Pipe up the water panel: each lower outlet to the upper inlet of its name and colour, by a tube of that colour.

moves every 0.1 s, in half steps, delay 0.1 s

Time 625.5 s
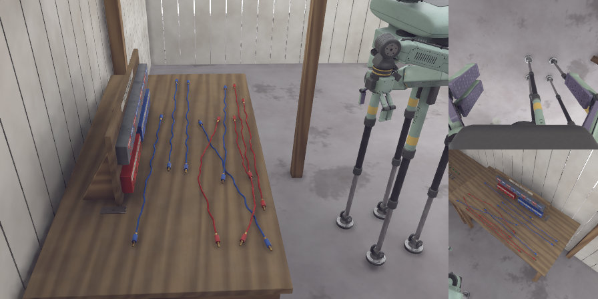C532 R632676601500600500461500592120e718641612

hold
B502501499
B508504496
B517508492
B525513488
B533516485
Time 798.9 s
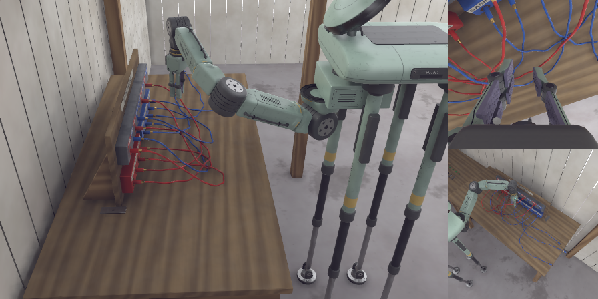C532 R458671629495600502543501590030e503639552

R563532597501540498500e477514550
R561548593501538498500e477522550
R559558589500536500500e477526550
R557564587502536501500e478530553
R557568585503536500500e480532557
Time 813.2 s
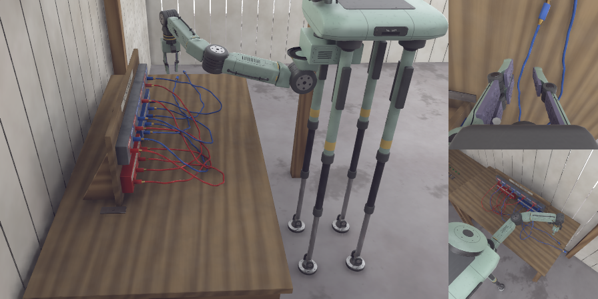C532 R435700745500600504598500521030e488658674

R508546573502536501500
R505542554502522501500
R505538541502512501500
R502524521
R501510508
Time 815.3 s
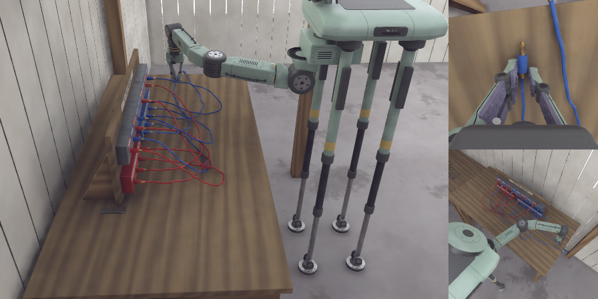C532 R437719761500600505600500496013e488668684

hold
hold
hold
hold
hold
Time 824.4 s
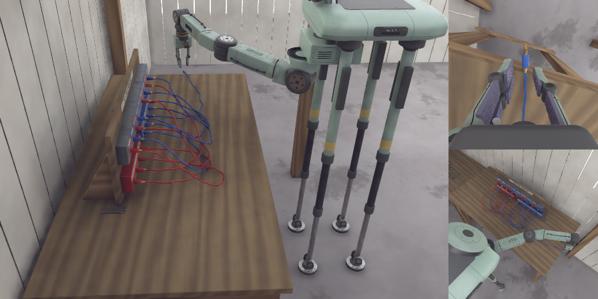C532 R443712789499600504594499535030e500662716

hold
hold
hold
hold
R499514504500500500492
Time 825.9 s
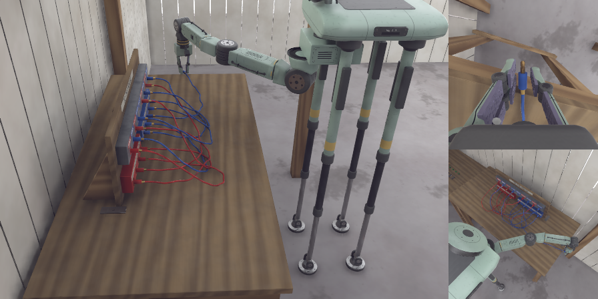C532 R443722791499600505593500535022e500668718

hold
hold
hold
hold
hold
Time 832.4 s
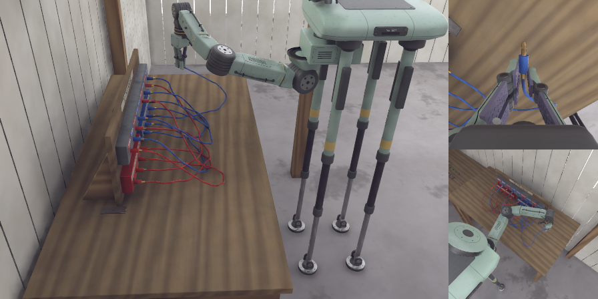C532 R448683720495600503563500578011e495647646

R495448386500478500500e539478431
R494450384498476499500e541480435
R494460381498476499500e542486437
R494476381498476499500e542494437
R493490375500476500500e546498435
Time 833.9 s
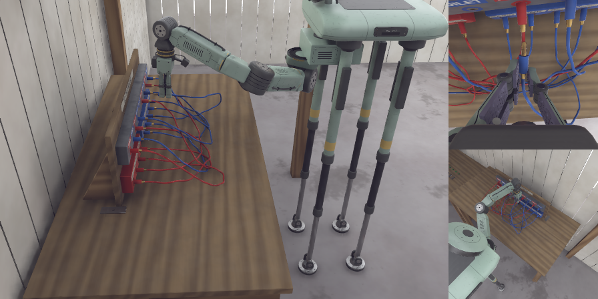C532 R444673620494600500499500600011e529646601

R470526430499486502500e489512502
R466530462e481512508
R468528486e479510512
R478518499
R490506503500500500500
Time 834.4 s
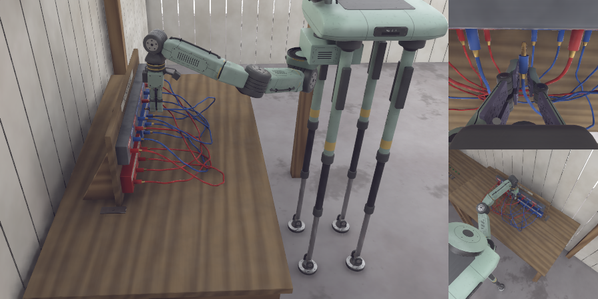C532 R436679609494600499493500600011e525649603

hold
hold
R502500501
hold
hold
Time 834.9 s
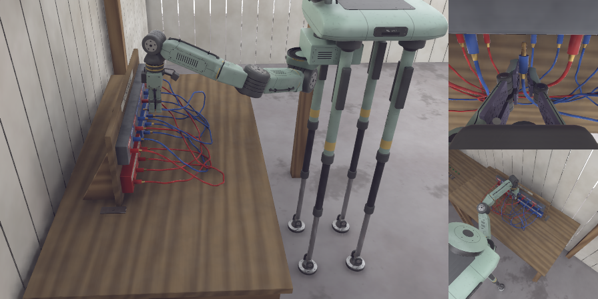C532 R436679609494600499492500600011e525649603

hold
hold
hold
hold
R493500500500498500500
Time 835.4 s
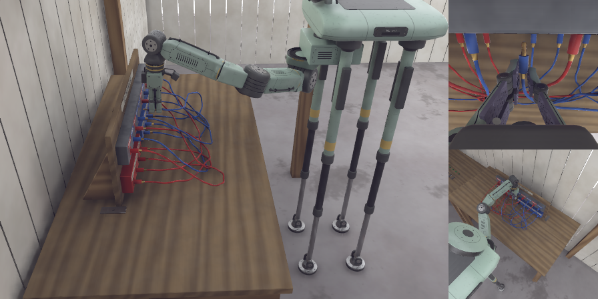C532 R436679610494600499493500600011e525649603

R488500499500496500500
R483500500500496500500
R483500500
R482500501499498502500
R481500498
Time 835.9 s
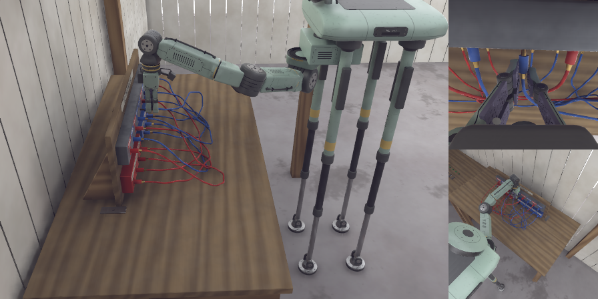C532 R432679609494600499490500599011e521649606

R480500500500498503500
R477500500499500504500
R479500502499500504500
R477500500
R477500500500500507500
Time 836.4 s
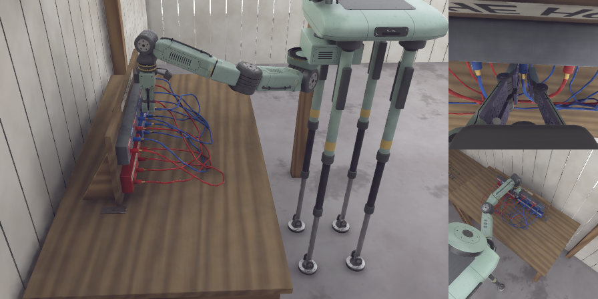C532 R429679609494600499489500599011e517649609

R479502502
hold
hold
R487500500499500504500
R496500499500500503500
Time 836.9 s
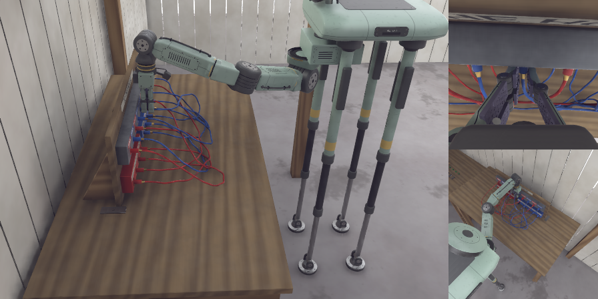C532 R429679609495600499489500599011e517649609

R501500498502500501500
R506500499500500500500
hold
hold
R506500499501500498510
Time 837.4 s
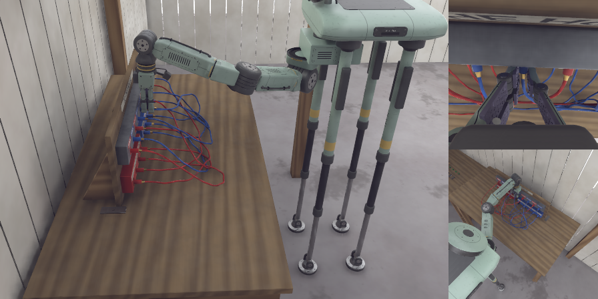C532 R429679609494600499489501599011e518649609

R506500499501500498509
hold
R500500500
R500498500500500500539
R507484500
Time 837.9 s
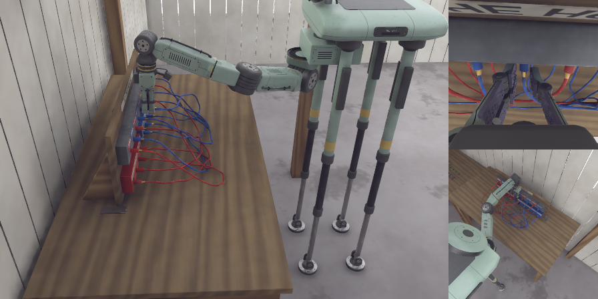C532 R430679609495600499489500599021e518649608

R516466502e511478498
R530454503e520468493
R545448503
R565440503
R576436505
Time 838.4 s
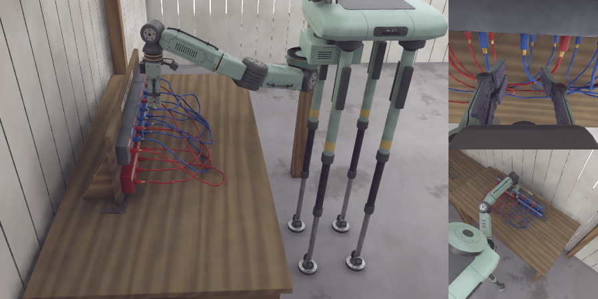C532 R438669610495600499489500599057e523644606

R585436506
R585440506e561472475
R575448506e555470483
R564456505e548472489
R550466503e540474493
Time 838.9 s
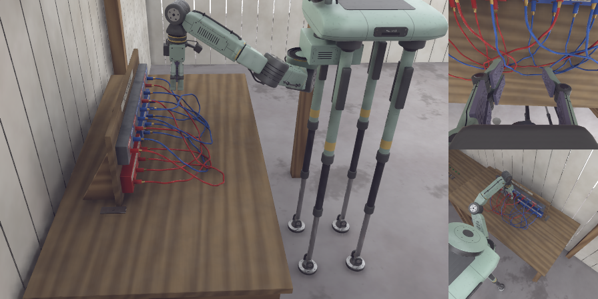C532 R459653611494600499489501599059e539637599

R536476502e530478497
R519488502
hold
hold
hold
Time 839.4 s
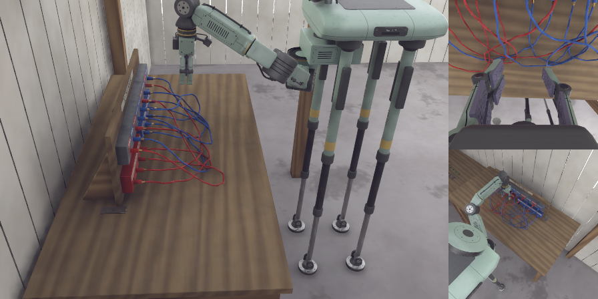C532 R465649612495600499489500599059e546632598

hold
hold
hold
hold
hold
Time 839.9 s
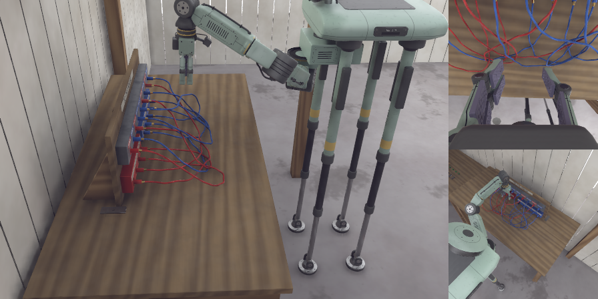C532 R465649612495600499489500599059e545632598

hold
hold
hold
hold
hold
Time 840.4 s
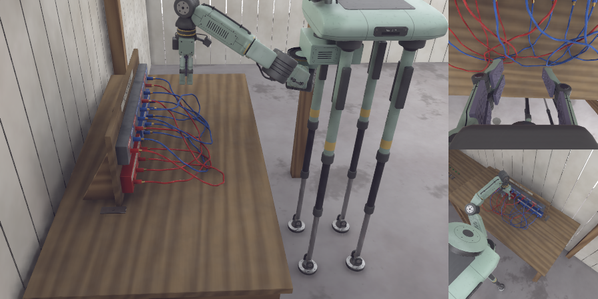C532 R465649612495600499489500599059e545632598

done
